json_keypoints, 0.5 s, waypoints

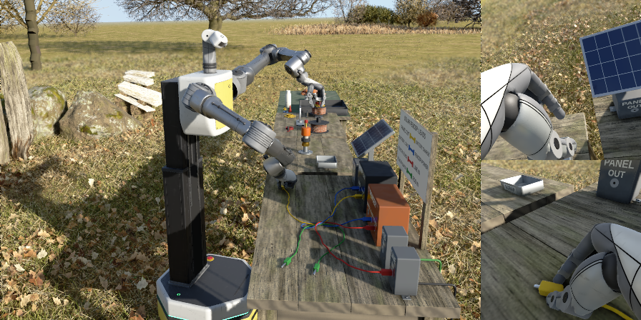R 401 48 19, -36 44 -82, 77 64 0, 3, tips 16 35 135, 18 63 136, 7 47 80, -11 44 71. L 498 339 373, 13 -21 -97, -85 -53 0, 17, tips 15 -27 134, 16 -74 135, 7 -47 80, -11 -44 71. Base. Camera 970 -2014 812, -34 89 -29, 94 35 -2
{"right": {"points": [444.7, -5.5, 117.4, 392.0, 40.2, 19.0, 410.1, 55.1, 19.0], "thumb": [15.9, 35.2, 134.9], "index": [17.7, 62.7, 136.2], "middle": [6.9, 46.8, 79.9], "ring": [-11.0, 43.8, 70.8]}, "left": {"points": [482.2, 363.9, 488.9, 482.2, 329.1, 372.6, 513.5, 348.8, 372.6], "thumb": [14.7, -27.4, 134.4], "index": [16.2, -74.0, 135.3], "middle": [6.9, -47.2, 79.9], "ring": [-11.1, -43.5, 71.2]}, "base": [0.0, 0.0, 0.000]}

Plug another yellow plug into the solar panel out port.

{"right": {"points": [444.9, -4.8, 159.5, 393.5, 42.0, 61.1, 408.9, 54.7, 61.2], "thumb": [21.1, 73.1, 116.0], "index": [24.7, 26.7, 115.7], "middle": [6.9, 46.9, 73.2], "ring": [-11.0, 43.9, 65.5]}, "left": {"points": [482.1, 363.8, 489.0, 482.2, 329.1, 372.6, 513.4, 348.8, 372.6], "thumb": [14.8, -27.6, 134.6], "index": [16.2, -73.9, 134.5], "middle": [6.8, -47.4, 80.1], "ring": [-11.1, -43.6, 71.0]}, "base": [0.0, 0.1, 0.000]}
